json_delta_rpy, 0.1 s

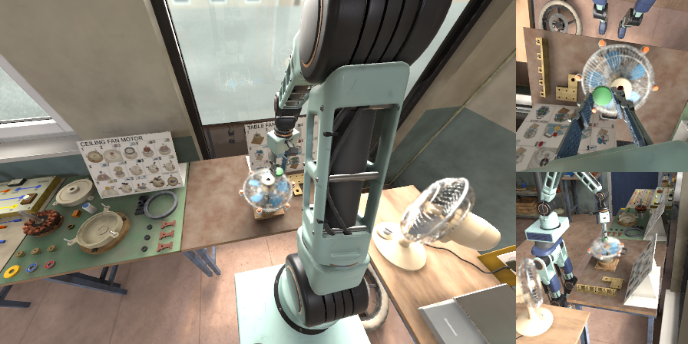R 452 -49 261, 0 -1 -100, -39 92 -1, 42. Base. Camera -3 121 789, 65 -12 -75, -18 -98 0

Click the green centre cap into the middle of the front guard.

{"arm": {"position": {"x": -3.5, "y": 12.4, "z": -0.4}, "rotation": {"roll": 0.1, "pitch": 0.1, "yaw": -6.1}, "grip": 0.23}}
